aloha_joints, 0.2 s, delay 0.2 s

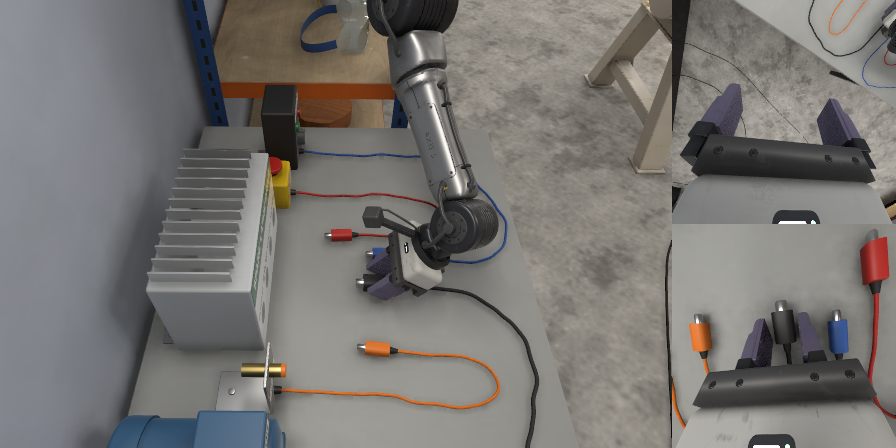R joints -23 28 -18 90 -17 -76 -58, 195 -434 903, 1 -61 -79, -100 -2 0, 34. L joints 71 17 -80 103 -111 80 11, 479 -55 1310, 11 -30 -95, -95 -32 -1, 94. Torso joints 693. Camera 623 -511 1569, -63 1 -78, 0 100 1
[1.239, 0.299, -1.393, 1.794, -1.942, 1.389, 0.200, 1.00, -0.398, 0.488, -0.315, 1.565, -0.304, -1.324, -1.009, 0.36, 0.693]

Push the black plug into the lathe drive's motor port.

[1.239, 0.299, -1.393, 1.793, -1.942, 1.389, 0.200, 1.00, -0.398, 0.489, -0.315, 1.565, -0.303, -1.324, -1.009, 0.00, 0.693]
